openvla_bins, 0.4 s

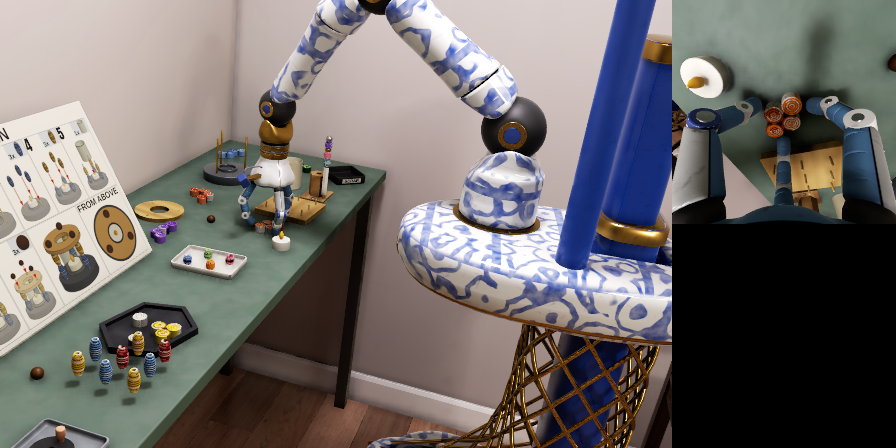R -142 -4 1543, -10 91 39, -40 -40 82, 58, tips 0 -37 146, 32 19 147, -32 18 146. Base. Camera 1405, 10 -92 -39

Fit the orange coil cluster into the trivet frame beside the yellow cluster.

128 128 128 128 128 128 76 128 134 128 122 125 128 133 125 128 128 128 128
